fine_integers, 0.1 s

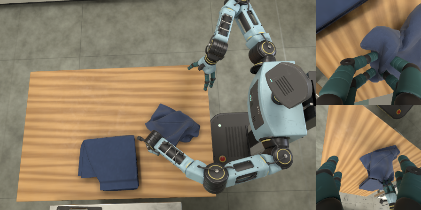R 344 -181 1055, 26 18 -95, -53 85 1, 112, tips 19 -66 131, 19 66 131, -19 66 131, -19 -66 131. L 570 139 912, 0 0 -100, -39 -92 0, 3, tips 18 30 130, 19 11 125, -19 9 125, -19 27 130. Base. Camera 499 382 2420, 4 -30 -95, -100 2 -5
34414,-18117,105512,-7797,27222,1426,11170,1860,-6585,13116,1857,6571,13121,-1857,6571,13121,-1857,-6572,13120,57050,13889,91152,-30748,6292,-14,300,1847,2986,12953,1857,1065,12460,-1857,933,12535,-1857,2676,13025,0,0,0

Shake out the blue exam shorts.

34413,-18119,105508,-7797,27220,1423,11170,1860,-6583,13116,1857,6567,13123,-1857,6567,13123,-1857,-6567,13123,56632,13372,94061,-30813,6304,-647,0,1852,179,11945,1857,3566,10098,-1857,3604,10012,-1857,-1549,10807,9,10,0
